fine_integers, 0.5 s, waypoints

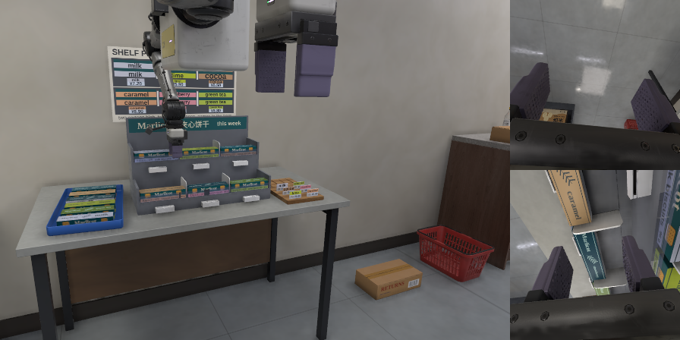R 6 -415 227, 0 0 -100, 1 -100 0, 58. L 48 623 525, 0 0 -100, 0 -100 0, 94. Base. Camera 245 996 529, -37 -89 -25, -92 38 3
629,-41468,22655,-31412,-212,26,5784,4811,62255,52468,-31412,1,4,9400,0,0,0

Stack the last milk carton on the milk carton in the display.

17977,-34973,17603,-31382,296,63,5784,4816,62250,52462,-31416,1,1,9400,-22,5,-3
